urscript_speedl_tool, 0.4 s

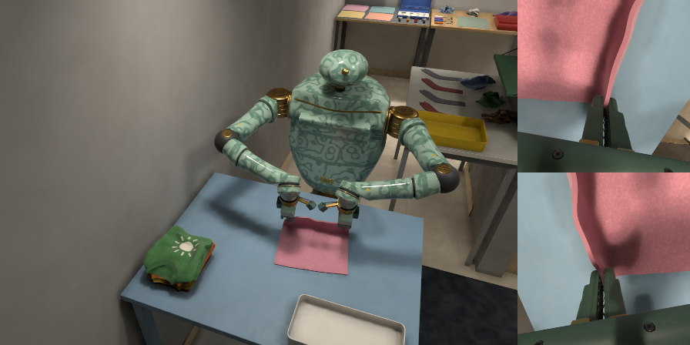R 103 1008 1057, 6 96 26, -21 26 -94, 4. L 297 1008 1014, 6 96 26, 20 -27 94, 4. Base. Camera 1072, -1 60 80, 100 2 0

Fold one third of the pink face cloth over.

speedl(in_tool([0.002, 0.059, -0.017, 0.34, -0.01, 0.00]), a=5) # right
rq_move(241) # right
speedl(in_tool([0.000, -0.059, -0.015, -0.35, 0.00, 0.00]), a=5) # left
rq_move(241) # left
set_base([0.000, 0.000, 0.000])
